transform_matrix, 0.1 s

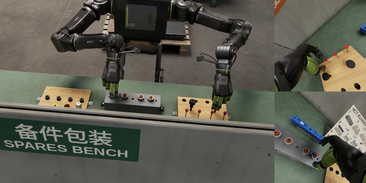R 513 -76 910, -1 -1 -100, 100 1 -1, 73, tips 15 4 124, 23 92 126, 6 92 125, -10 40 66, -21 39 60. L 570 364 939, 0 0 -100, -100 -1 0, 37, tips 15 -21 124, 24 -73 125, 6 -72 125, -10 -40 66, -21 -39 59. Base. Camera 1545 74 1869, -73 -3 -68, -8 100 4
right matrix: -0.005 1.000 -0.012 0.513 1.000 0.005 -0.005 -0.076 -0.005 -0.012 -1.000 0.910; gripper: 0.073; thumb: 0.015 0.004 0.124; index: 0.023 0.092 0.126; middle: 0.006 0.092 0.125; ring: -0.010 0.040 0.066; little: -0.021 0.039 0.060
left matrix: 0.010 -1.000 0.000 0.570 -1.000 -0.010 0.002 0.364 -0.002 0.000 -1.000 0.939; gripper: 0.037; thumb: 0.015 -0.021 0.124; index: 0.024 -0.073 0.125; middle: 0.006 -0.072 0.125; ring: -0.010 -0.040 0.066; little: -0.021 -0.039 0.059
base: 0.000 0.000 0.000

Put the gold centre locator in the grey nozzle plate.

right matrix: -0.006 1.000 -0.013 0.521 1.000 0.006 -0.004 -0.120 -0.004 -0.013 -1.000 0.910; gripper: 0.052; thumb: 0.015 0.018 0.124; index: 0.024 0.081 0.126; middle: 0.006 0.080 0.125
left matrix: 0.010 -1.000 0.000 0.570 -1.000 -0.010 0.004 0.364 -0.004 0.000 -1.000 0.939; gripper: 0.036; index: 0.023 -0.073 0.125
